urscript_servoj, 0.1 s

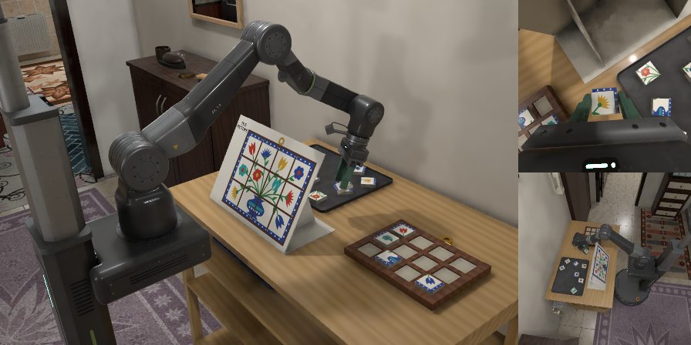R joints 5 65 55 5 79 22, 635 -99 128, -32 11 -94, 48 88 -6, 49. Torso joints 517. Base. Camera -316 -1100 854, 49 75 -45, 82 -57 -6
servoj([0.0907, 1.1377, 0.9607, 0.0866, 1.3781, 0.3854])
rq_move(142)
set_torso([0.517])
set_base([0.000, 0.000, 0.0000])

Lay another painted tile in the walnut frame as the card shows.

servoj([0.0906, 1.1383, 0.9590, 0.0865, 1.3793, 0.3856])
rq_move(165)
set_base([0.000, -0.050, 0.0010])
